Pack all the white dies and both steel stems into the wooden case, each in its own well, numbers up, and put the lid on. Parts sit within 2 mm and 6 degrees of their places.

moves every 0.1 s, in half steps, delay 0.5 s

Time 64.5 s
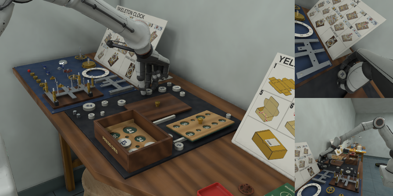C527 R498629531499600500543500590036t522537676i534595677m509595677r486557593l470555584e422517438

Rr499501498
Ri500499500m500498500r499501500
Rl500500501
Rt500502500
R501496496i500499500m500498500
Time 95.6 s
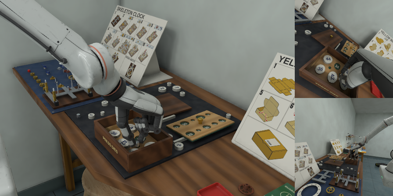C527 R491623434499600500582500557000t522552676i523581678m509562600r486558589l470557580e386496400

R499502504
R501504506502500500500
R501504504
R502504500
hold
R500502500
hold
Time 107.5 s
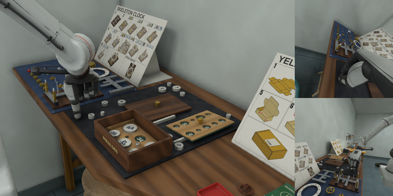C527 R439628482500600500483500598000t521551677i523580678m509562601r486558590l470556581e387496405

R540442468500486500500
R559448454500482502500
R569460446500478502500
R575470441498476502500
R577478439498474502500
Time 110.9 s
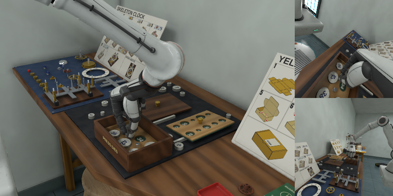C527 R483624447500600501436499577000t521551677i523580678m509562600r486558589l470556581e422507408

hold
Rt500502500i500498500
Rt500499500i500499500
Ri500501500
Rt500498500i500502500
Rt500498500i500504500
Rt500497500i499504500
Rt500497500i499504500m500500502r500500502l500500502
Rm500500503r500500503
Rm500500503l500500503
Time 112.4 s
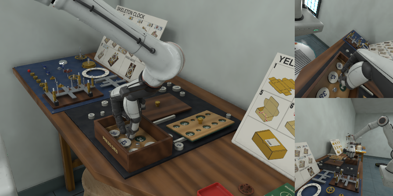C527 R483625447500600501436499577005t521547677i522585679m509562602r486558591l470556582e422507408

R506458511500504500500r500500501
R513446532500510500500l500500501
R523446552500514500500
R532458570500520500500
R538476578500522500500
R541486583502524500500t500501500
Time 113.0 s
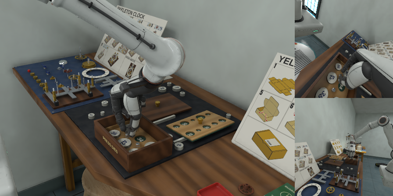C527 R483621447500600501436499577006t521547677i522586679m509562605r486558593l470556584e421507407

R541492583502524498500
R538496580502522498500
R533502571503518497500
R525510553503514497500
R516512530503508497500
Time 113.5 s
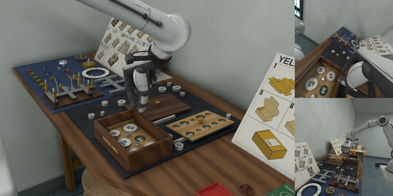C527 R492610465499600500450500586006t521547677i522586679m509562605r486558594l469556585e421507411

R507512514503504497500
R502512502
hold
hold
hold
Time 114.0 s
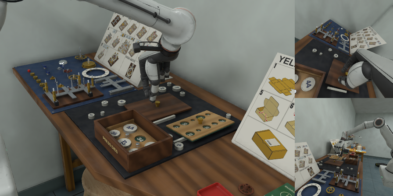C527 R500611482498600499464500593005t521548677i522586679m509562605r486558594l469556585e428512418

Rt500498500i500503500m500500501
Rt500485502i500519503m499501516
Rt499463503i502537503m498514545
Rt500449500i506543501m496550565
Rt501458497i510537497m500580552
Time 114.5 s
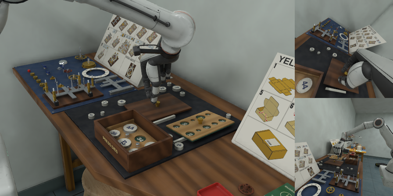C527 R502613484500600501466499594005t521548677i522586679m509562605r486558594l469556585e428513419

Rt501472495i509526495m502569524
Ri505515497m503535503
Ri502507498m502513499
hold
Rt500506501i500498500m500496500
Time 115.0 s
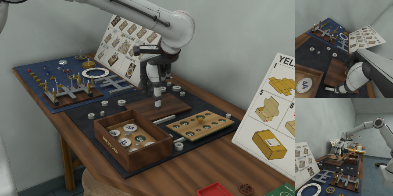C527 R502613484500600501466499594085t521504680i526628681m506593666r486558594l469556585e428513419

R501492504500502500500t500512501i500495500m500488500
R505486513t500515501i500491500m500487501
R512486527500506500500t500512500m500487500
R518492537500508500500t500512500m500488500
R524496548500512500500t500512500i501495499m500488500
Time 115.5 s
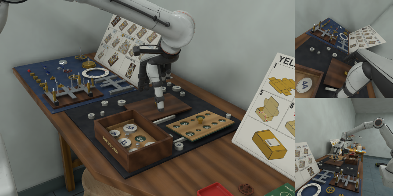C527 R502613484500600501466499594136t521485675i533645678m509649677r486558594l469556585e428513419

R527502555500514500500t500513500i501491499m500488500
R527504561502516498500t500511500i500490499m500488500
R529508562503518497500t500510500i500489500m500488500
R529510562502520498500t500509500i500487500m500488500
R529510562502518498500t500509500i500487500m500488500
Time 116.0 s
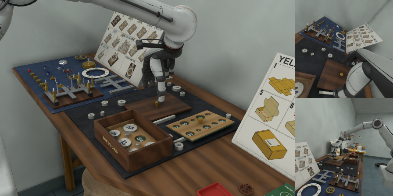C527 R505611490499600500470500595107t522504677i533635679m509629678r486558594l469556585e430515421

R531510562503518497500t500508500i500488500m500488500
R529510562503520497500t500509500i500488500m500495500
R530512560501520496500t500509500i500488500m500495500
R530512560501518496500t500499500i499500500m500499500
R532512560502518498500t500503499i500499500m500494499r499500498l501500499
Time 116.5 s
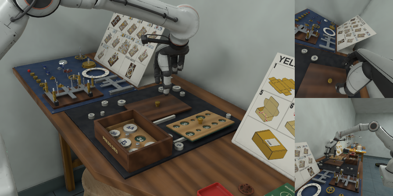C527 R514613508498600500487500599068t522523677i534616678m509608678r486558594l469556585e436522428

R530510560502518498500t500503500i500496500m500498500r499500500l501500500
R527510553503514497500t500504500i500497500m500499500
R519508543503510497500t500499500i500499500
R516508530503508497500t499500500i500499500
R513506523502508498500t500506499i500496499m500497499r500500499l500500499
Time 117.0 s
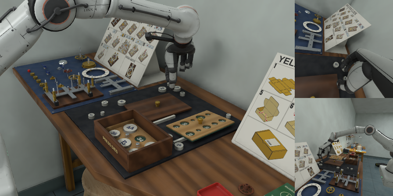C527 R522617525498600499504501600048t522532677i533603678m509598678r486558594l469556585e441532437

R510504519t500501500i500499500m500500501r500499500l500499500
R506504511t500502500i500499500m500499500
Rt500498501m500502501r500500501l501500500
Ri500499500m500501500
R498496498500502498500t500499500
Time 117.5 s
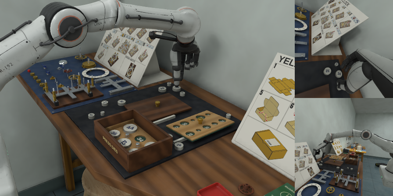C527 R529620537499600500515500599042t521535676i533599678m509596678r486557594l470556585e445545444

hold
hold
R500498498
hold
hold
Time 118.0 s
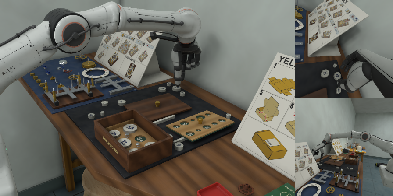C527 R530621540499600500517500599039t521536677i533597678m509597678r486557594l470555584e446549446

hold
hold
hold
R499496496
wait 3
R490516498
R486532499
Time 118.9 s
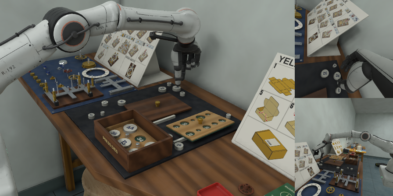C527 R530621540500600500518500598039t521536677i533597678m509597678r486557594l470555584e446548446

R488534499
R496522499
R498514498
R498508498
R498504498
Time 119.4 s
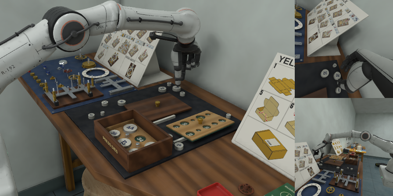C527 R529622540500600500518500598039t521536677i533597678m509597678r486557594l470555584e445547446

hold
hold
R498500498
hold
Rt500504500i500496500m500496500
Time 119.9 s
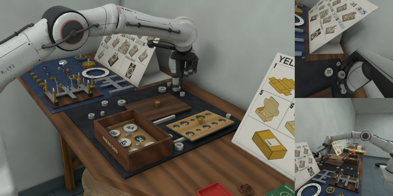C527 R528628540499600500518500598039t521536677i533597678m509597678r486557594l470555584e445547446

R500496498
Rt500501500i500501500m500499500
Rt500505499i500499500m500498499r500500497l500500498
Rm500498499r500500496l500500496
Rr500500496
Rr500500496l501501496
Rt500501500r500501496l501501497
hold
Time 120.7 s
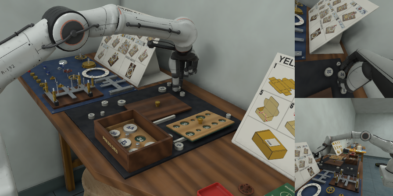C527 R528629540500600500518500598033t521539676i533594678m509593678r486557594l470555584e445548446

Ri500499500r500502498
Rm500498500
hold
hold
R496480491t500502500
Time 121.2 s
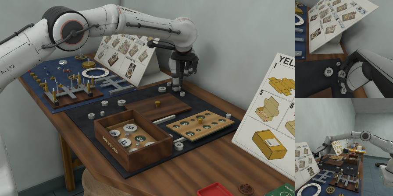C527 R528629540500600500518500598029t522542676i533593678m509593677r486557588l470556579e445547446

R494462482500498500500i500499500
R485450456500492500500
R473454428500486500500m500498500
R467460411500484500500t500503500
R464470404500482502500i500499500
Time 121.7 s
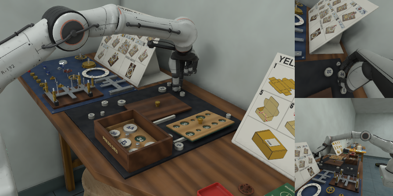C527 R528628540499600500518500598029t522542676i533592678m509592678r486559586l470557578e445547446

R462478402499480504500t500503499i500498500m500497499
R463480400497478503500t500504499
R463480398497478503500m500496499
R461482397497478503500t500505499i500498499r500500499l500501499
R463484400497478503500r500500498l500501498
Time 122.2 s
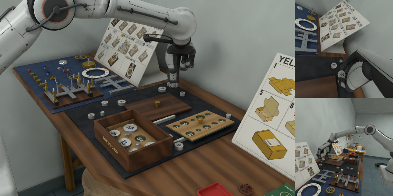C527 R522617524501600501507499600028t522542677i534592678m509592678r486559586l470557578e440532438

R463484400497476503500
R462482402497476503500r499501499
R463484400497478503500
R463484400497478503500
R465484400497478503500
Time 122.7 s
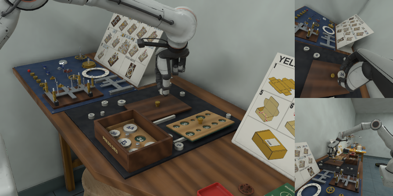C527 R513613500501600501490499599027t522542676i534591678m509591678r486559586l470557578e432518424

R463488400497480503500
R463498400497480503500
R465518406495480503500
R470538415495482503500
R478552442497488503500
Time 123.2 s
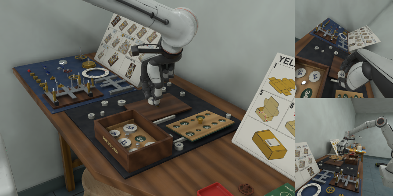C527 R502608470501600502467499594027t522542677i534591678m509591678r486559584l469558576e425510413

R488556471497494503500
R496546491
R497530497
R498512500
Rt500504499i499500500
